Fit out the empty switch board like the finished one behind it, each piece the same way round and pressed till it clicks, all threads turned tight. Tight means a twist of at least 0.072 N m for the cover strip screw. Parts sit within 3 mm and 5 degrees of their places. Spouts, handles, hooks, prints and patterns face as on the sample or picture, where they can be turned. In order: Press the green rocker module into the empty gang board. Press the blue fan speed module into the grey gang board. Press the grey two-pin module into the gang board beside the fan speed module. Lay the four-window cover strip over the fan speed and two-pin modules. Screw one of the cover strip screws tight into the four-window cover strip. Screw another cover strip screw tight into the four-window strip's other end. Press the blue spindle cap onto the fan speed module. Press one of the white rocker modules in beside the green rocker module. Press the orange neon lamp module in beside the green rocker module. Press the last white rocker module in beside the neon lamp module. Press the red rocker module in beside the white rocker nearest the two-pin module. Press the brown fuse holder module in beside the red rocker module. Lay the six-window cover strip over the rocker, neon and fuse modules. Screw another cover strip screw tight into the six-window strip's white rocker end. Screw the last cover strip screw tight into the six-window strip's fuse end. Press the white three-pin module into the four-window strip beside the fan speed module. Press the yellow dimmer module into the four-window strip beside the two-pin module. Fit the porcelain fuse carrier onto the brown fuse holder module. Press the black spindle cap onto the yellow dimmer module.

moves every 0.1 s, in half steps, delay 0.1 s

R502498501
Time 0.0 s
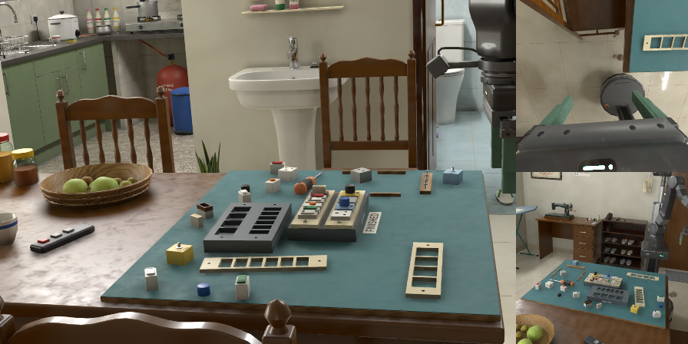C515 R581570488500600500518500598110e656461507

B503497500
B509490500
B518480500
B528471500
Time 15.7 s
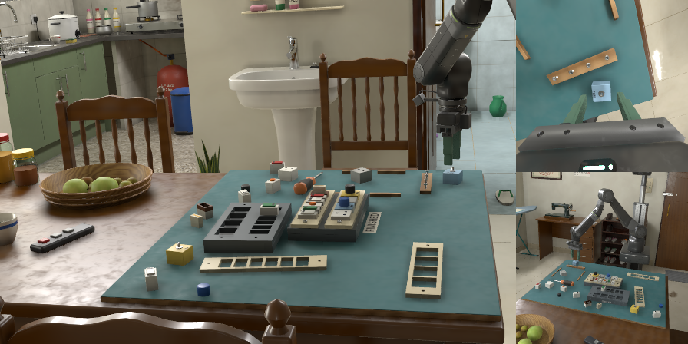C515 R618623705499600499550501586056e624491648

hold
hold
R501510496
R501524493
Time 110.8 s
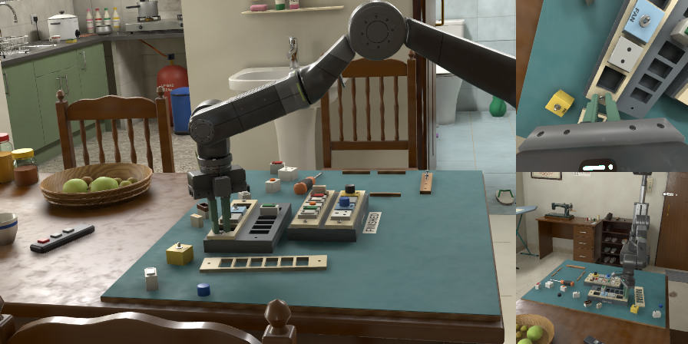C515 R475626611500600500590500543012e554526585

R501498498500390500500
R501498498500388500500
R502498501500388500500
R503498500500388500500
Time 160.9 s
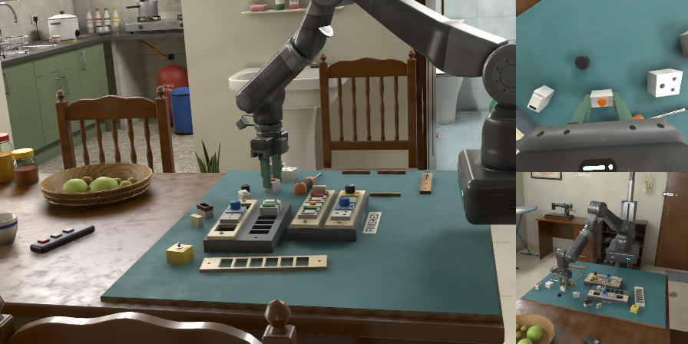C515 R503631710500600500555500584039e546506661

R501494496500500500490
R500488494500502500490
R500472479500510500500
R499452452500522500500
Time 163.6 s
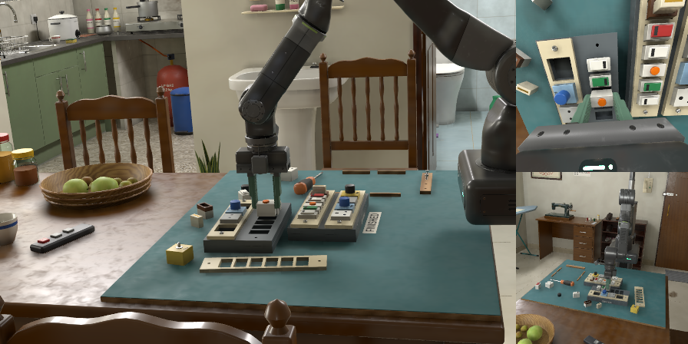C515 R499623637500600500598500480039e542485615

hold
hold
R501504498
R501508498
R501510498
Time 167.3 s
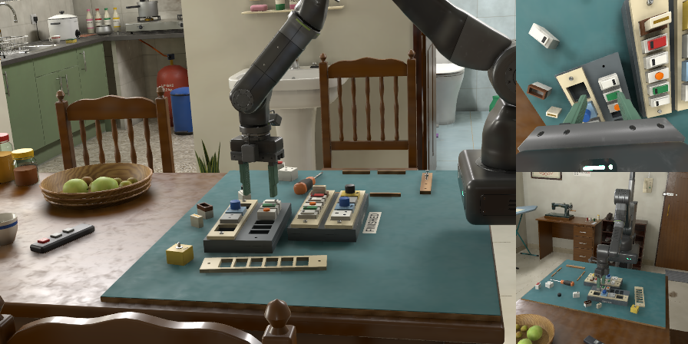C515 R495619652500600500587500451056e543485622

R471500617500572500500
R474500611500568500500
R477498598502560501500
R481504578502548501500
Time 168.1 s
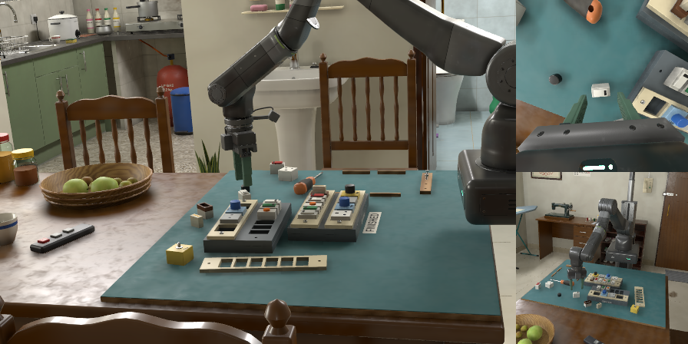C515 R486622687500600499531499405056e540500644

hold
R501500498500500500500
hold
hold
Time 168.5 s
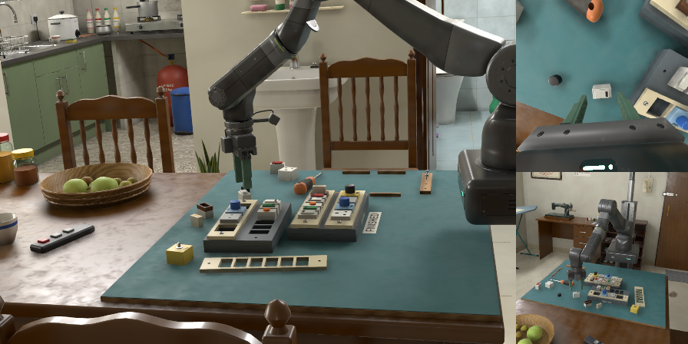C515 R486624687500600500531500405056e539502645

hold
hold
R501498496
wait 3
R501510498
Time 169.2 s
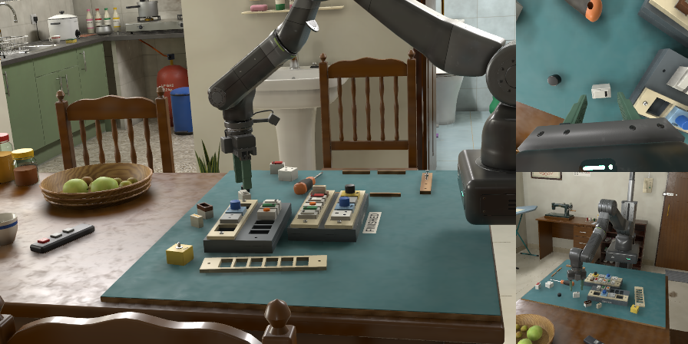C515 R486624687500600500531500405056e539502645

R501524498
R503532497
R503530497
R501520498
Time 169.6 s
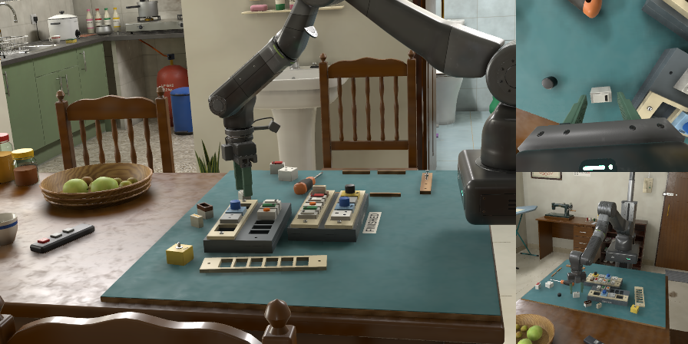C515 R486629686500600500531500405056e538505645

R501510498
R501502498
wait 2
R501498498500500500460
R501498498500500500460
R501498498500500500460
hold
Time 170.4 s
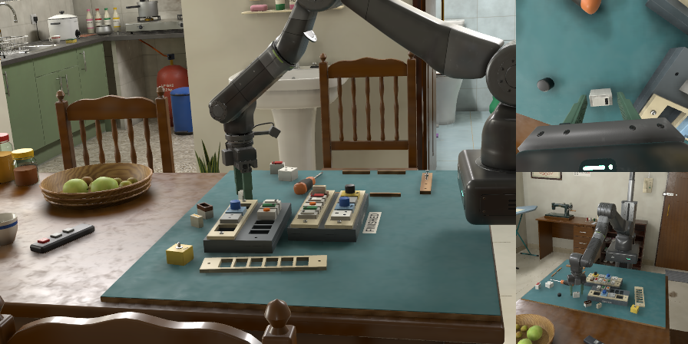C515 R486631686500600500531500405056e537507645

hold
R501498498500500500461
hold
hold
R503494497
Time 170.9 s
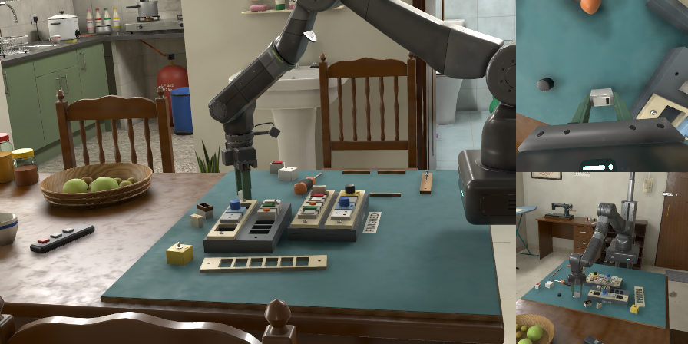C515 R486631686500600499531499405039e537507646

R502488494
R504474480502490501500
R510452454500476500500
R516438422500460500500
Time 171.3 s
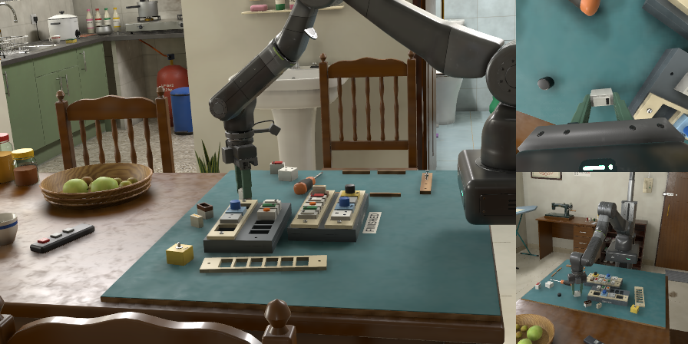C515 R486629685500600500533500406039e537504644

R523438393500444500500
R526454377500434500500
R528474371500432500500
R527490373498432499500
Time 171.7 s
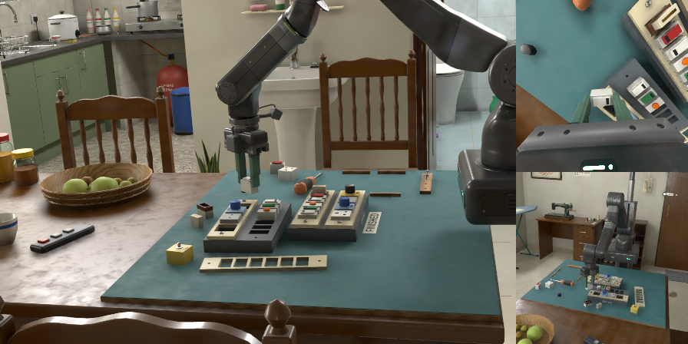C515 R490617664500600500566500425039e542489631

R525496375498434499500
R522500390500442500500
R519500413500454500500
R514508441500470500500
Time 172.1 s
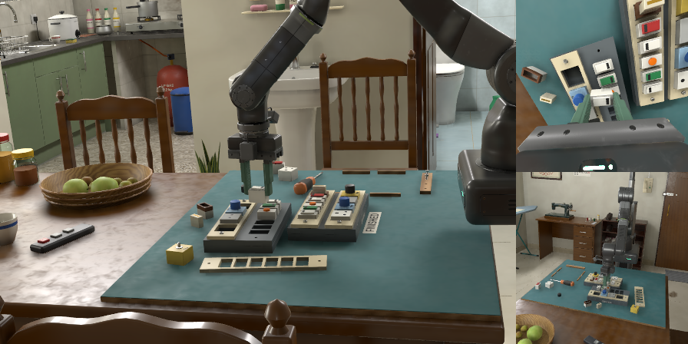C515 R496616638500600501594500465039e545482615

R509524468498484499500
R505532488498492499500
R503526497
R501514498
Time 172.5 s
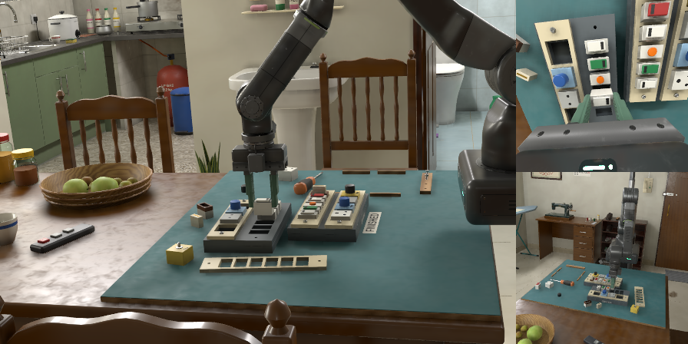C515 R498620630501600500598499480039e543483610

R501504498
hold
hold
hold
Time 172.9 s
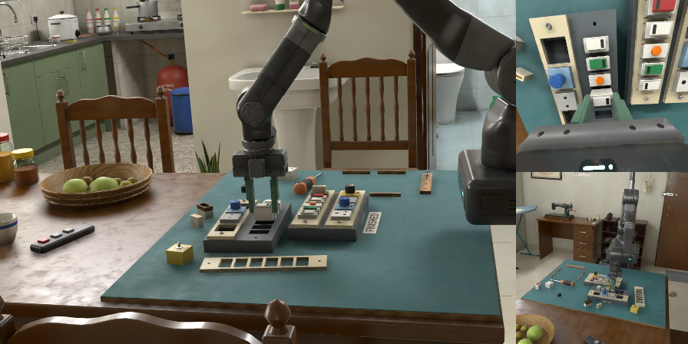C515 R498622629501600500598499480039e542485610

hold
hold
R503500503
hold
R502498501
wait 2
R500504500
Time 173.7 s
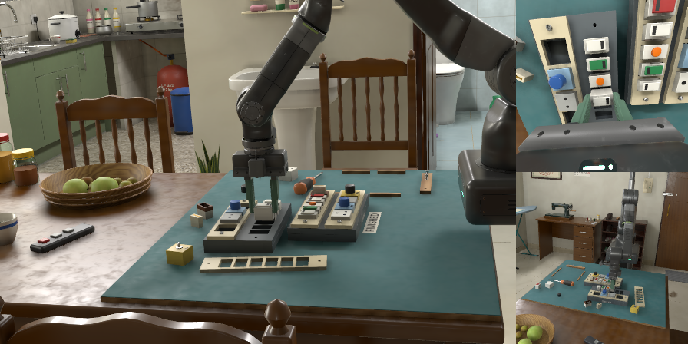C515 R498622630501600500598499480039e542485610

R500508500502500501500
R503510500
R503510500
R503512500
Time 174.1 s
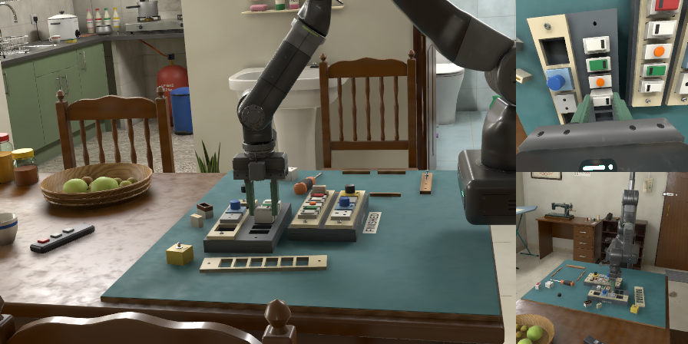C515 R498624630500600501598500480039e541486610

R502516501
R503518500
R503522500
R503524500
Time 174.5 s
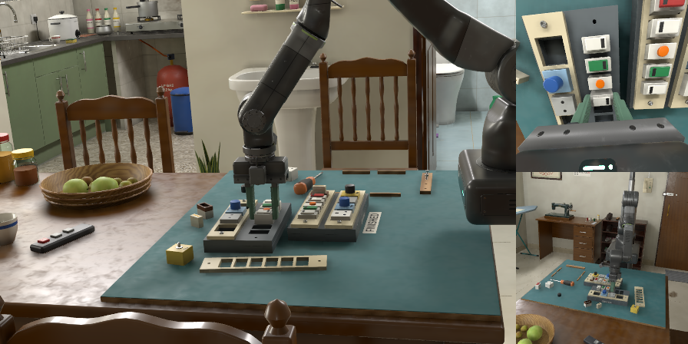C515 R498626629500600501598500480039e540487610

R503526500
R503522500
hold
R503516500
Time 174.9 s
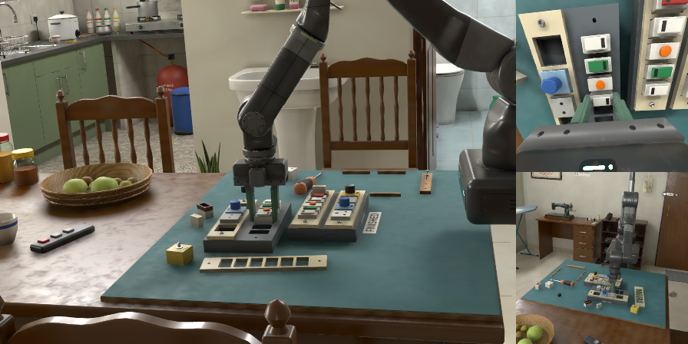C515 R498627630500600500598500480039e539488610

R503510500
R503504500
R503502500
R503500500
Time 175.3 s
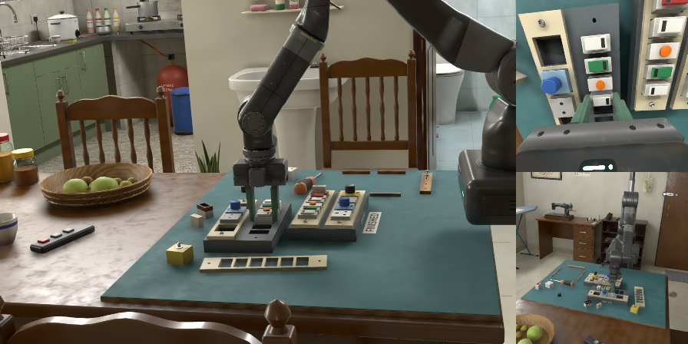C515 R498627630500600500598500480039e539488610

hold
hold
R503500500500500500517
hold
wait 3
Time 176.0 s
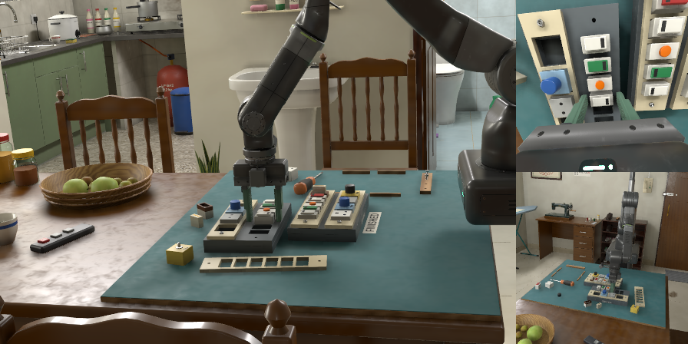C515 R498628630500600500598500480056e539488610

hold
R500496500
R500490500
R502476504
R504462511
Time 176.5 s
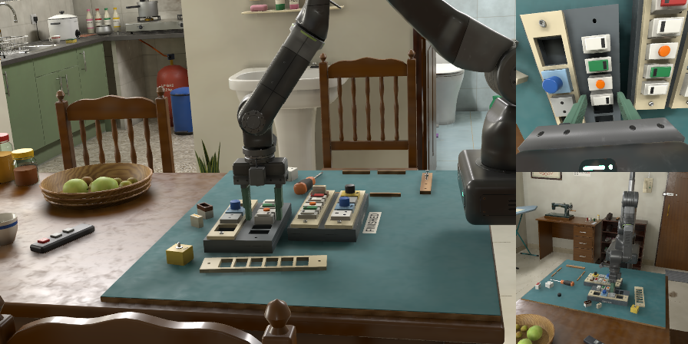C515 R498626630500600500598500480056e539488610

R504460532
R508472562500498500500
R510484590
R512494610500498500500
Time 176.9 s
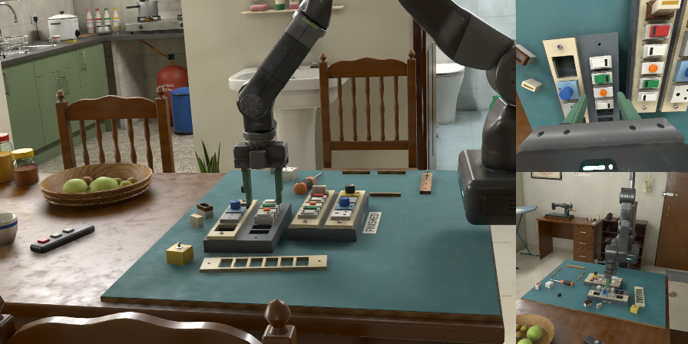C515 R498619639500600500598500481056e543483615

R513498621
R513498624500498500500
R514498622
R513500621
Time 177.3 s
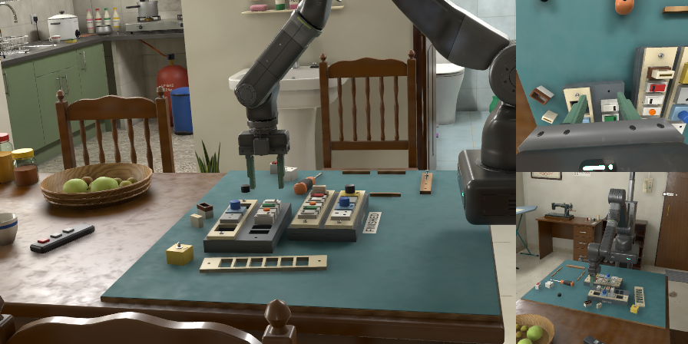C515 R500619665500600500598500482056e545485631

R513500621502498501500
R513498621
R514498622500498500500
R511498623
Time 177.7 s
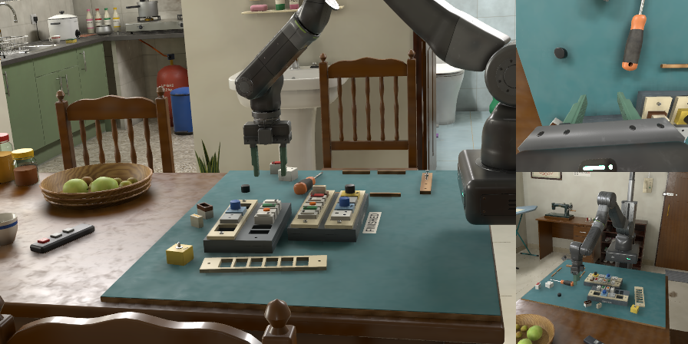C515 R503619692500600500599500483056e547491646

R511500623503498500500
R513500621503498500500
R514498619500498500500
R513498621500498500500
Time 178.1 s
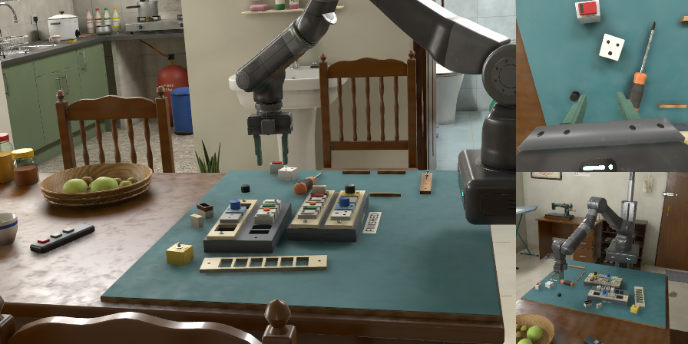C515 R505619719500600500599500485056e550500661

R512498618502498501500
R512498610502498501500
R510502593
R507514572
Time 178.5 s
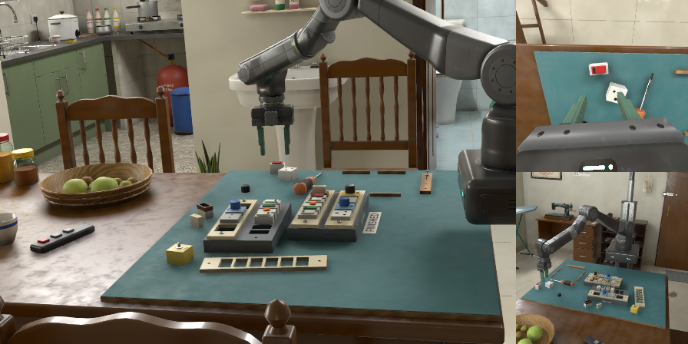C515 R507619744500600499599500486056e553515675

R504520548
R503518524502498501500
R504510508
R502502501
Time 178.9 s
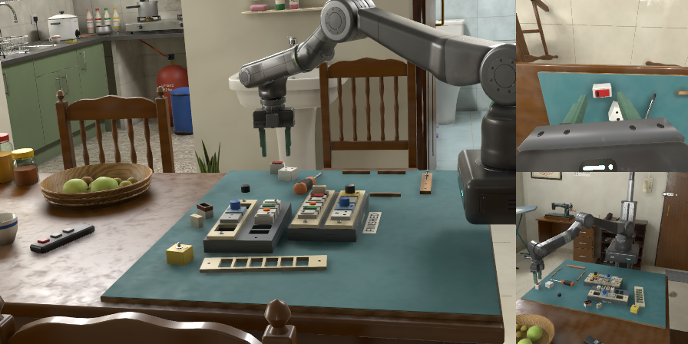C515 R508623753500600500599500487056e554527681

hold
hold
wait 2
R501498496
hold
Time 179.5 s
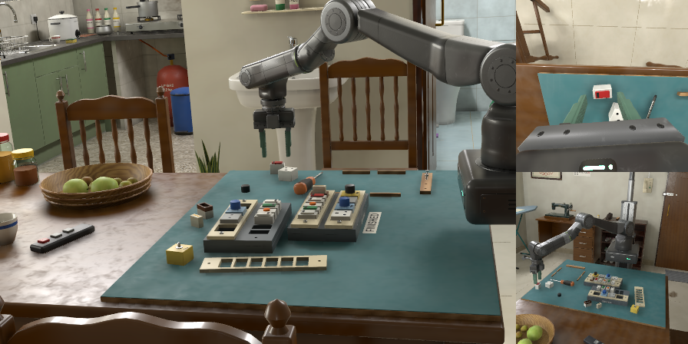C515 R507624753500600500599500487056e554528681

hold
hold
R503510497500502500500
R502522494
R502530494501502498500
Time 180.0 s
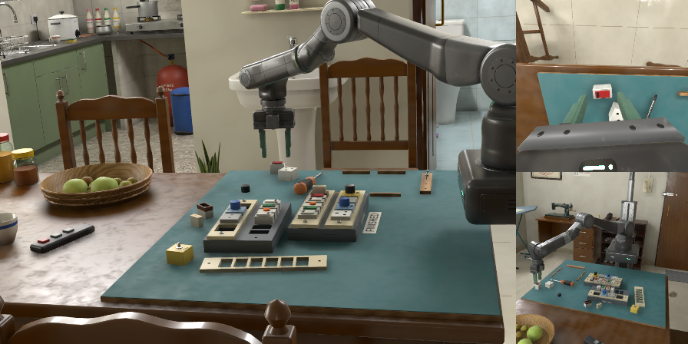C515 R507624753500600500599500487056e553528681

R503528497
R501520498
R501510498
hold
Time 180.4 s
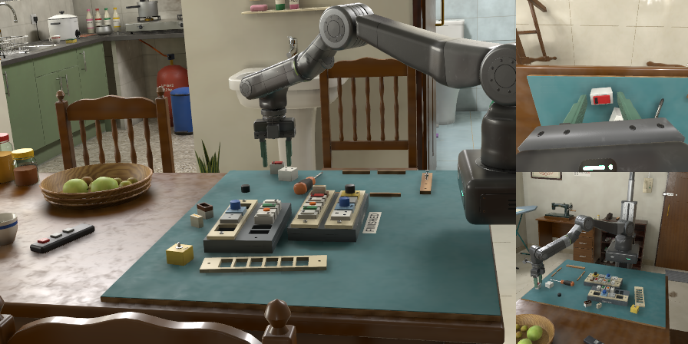C515 R508631752501600500599500486056e553532682

hold
hold
R501498498500500500460
R501498498500500500460
R503498497500500500460
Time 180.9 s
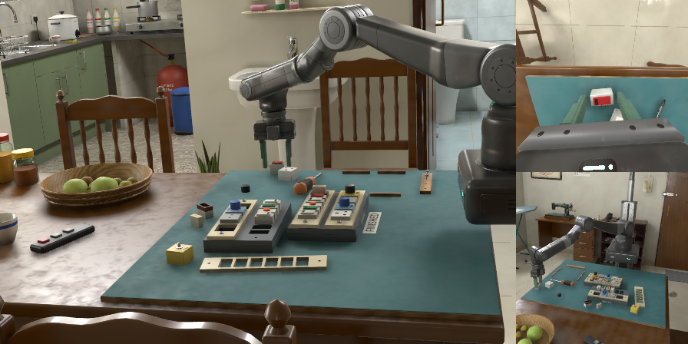C515 R508631753501600500599500486056e552532682

R503498497500500500460
R501498498500500500490
R501498498500500500490
R501494498502500501490
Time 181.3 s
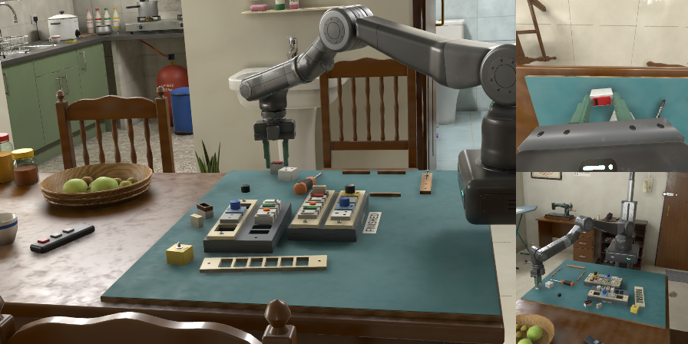C515 R508631752501600500599499486039e552533682

R501488498
R501474496500498500500
R501454490500496500500
R498440475500486500500
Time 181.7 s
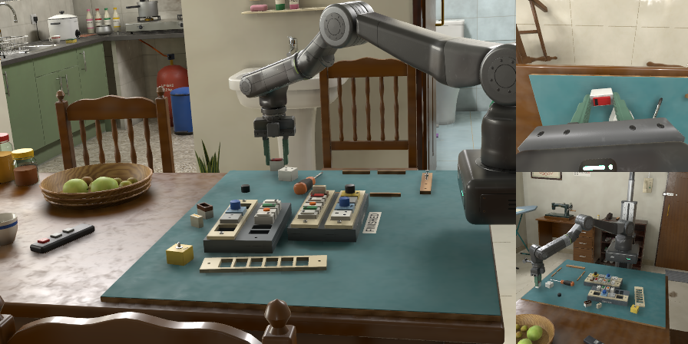C515 R508628752500600500599500487039e553530681

R497438451500468500500
R494452424500450500500
R491470406500438500500
R492486396498432499500
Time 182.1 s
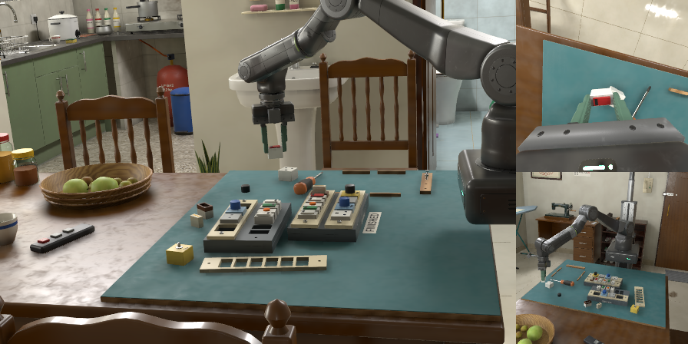C515 R506617740500600501599500515039e553514675

R491494393498428499500
R491496393500428500500
R490498394500428500500
R490498394498428499500
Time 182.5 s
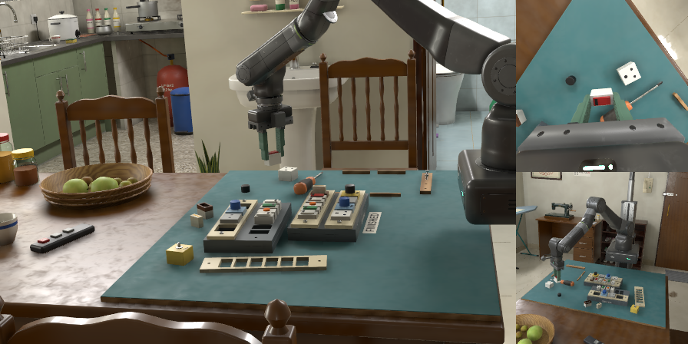C515 R505616718500600501578500563039e551500663

R493498394498430499500
R493498394499430502500
R491496393499428502500
R490496394500428500500
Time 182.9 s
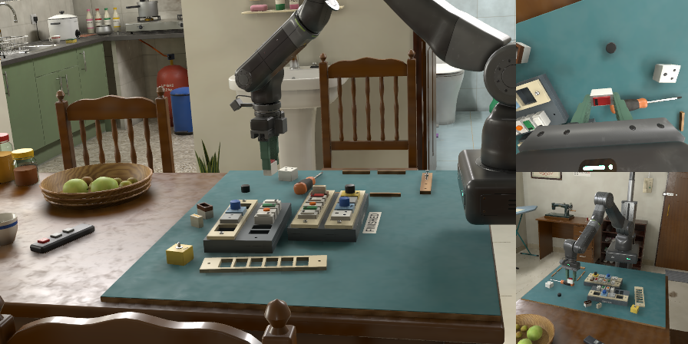C515 R503616695500600500535500594039e549492651

R490498394500428500500
R490498394500430500500
R491498393498430499500
R493498394498428499500
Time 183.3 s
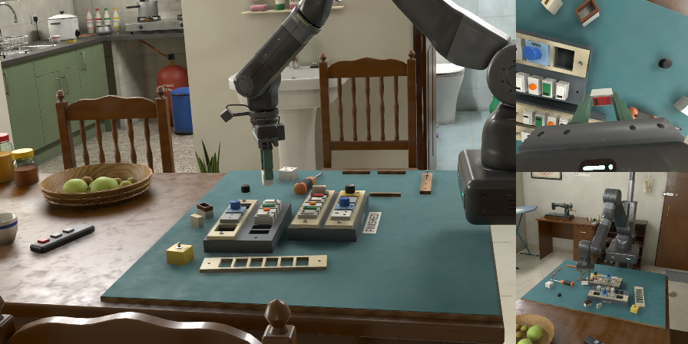C515 R501616672500600500482500598039e547486638

R492500396500428500500
R492498396499428502500
R490498394499430502500
R492498396500430500500
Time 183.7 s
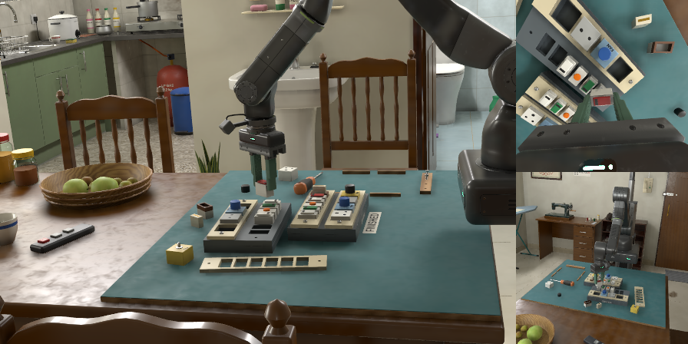C515 R499616650500600500433500575039e546482624

R490498397500430500500
R492498407498436499500
R495500422498446499500
R497510445499462502500
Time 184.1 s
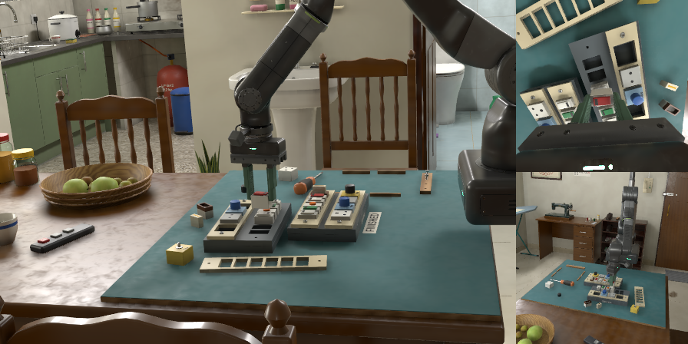C515 R497616629501600500406501534039e545481611

R499526467499480502500
R500532487500492500500
R500524497500496500500
R500514500
